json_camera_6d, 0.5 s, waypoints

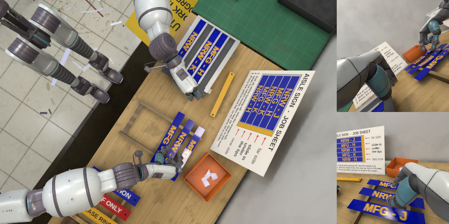R 21 178 960, 33 -45 83, 84 54 -4, 22, tips 21 28 153, 22 87 155, 9 54 93. L 102 -61 962, 35 47 81, -53 -61 59, 0, tips 29 -54 100, 26 -56 152, 8 -54 93. Base. Camera 1041, 0 -8 -100
{"right": {"position": [0.021, 0.178, 0.960], "rotation": [0.426, -0.716, -0.553, 0.843, 0.536, -0.043], "gripper": 0.022, "thumb": [0.021, 0.028, 0.153], "index": [0.022, 0.087, 0.155], "middle": [0.009, 0.054, 0.093]}, "left": {"position": [0.102, -0.061, 0.962], "rotation": [-0.769, 0.638, -0.039, -0.534, -0.609, 0.587], "gripper": 0.000, "thumb": [0.029, -0.054, 0.100], "index": [0.026, -0.056, 0.152], "middle": [0.008, -0.054, 0.093]}, "base": [0.000, 0.000, 0.000]}

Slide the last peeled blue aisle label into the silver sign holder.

{"right": {"position": [0.023, 0.174, 0.967], "rotation": [0.427, -0.715, -0.554, 0.843, 0.536, -0.042], "gripper": 0.022, "thumb": [0.021, 0.028, 0.154], "index": [0.022, 0.087, 0.155], "middle": [0.008, 0.054, 0.092]}, "left": {"position": [0.105, 0.037, 0.980], "rotation": [-0.892, 0.451, -0.040, -0.395, -0.733, 0.554], "gripper": 0.000, "thumb": [0.029, -0.053, 0.100], "index": [0.025, -0.060, 0.154], "middle": [0.008, -0.054, 0.093]}, "base": [0.000, 0.000, 0.001]}
